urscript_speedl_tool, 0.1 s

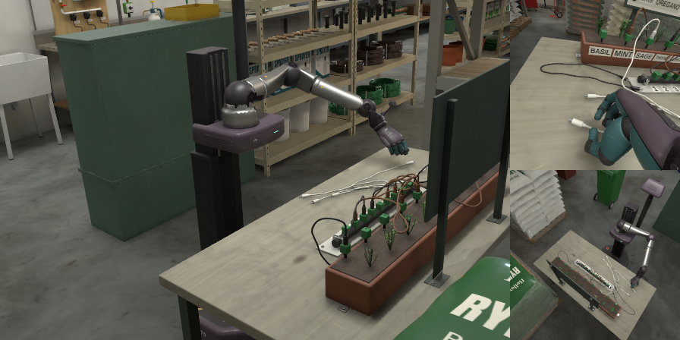R 559 795 2039, 39 91 15, 37 0 -93, 6, tips 17 31 106, 18 62 108, 6 43 74, -10 40 66, -21 40 59. Base. Camera 845, -2 38 93, 100 6 0

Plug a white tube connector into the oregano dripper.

speedl(in_tool([0.000, 0.000, 0.000, 0.00, 0.00, 0.00]), a=5)
rq_move(238)
set_thumb([0.000, 0.000, 0.000])
set_index([0.000, 0.000, 0.000])
set_middle([0.000, 0.000, 0.000])
set_ring([0.000, 0.000, 0.000])
set_little([0.000, 0.000, 0.000])
set_base([0.000, 0.000, 0.00])
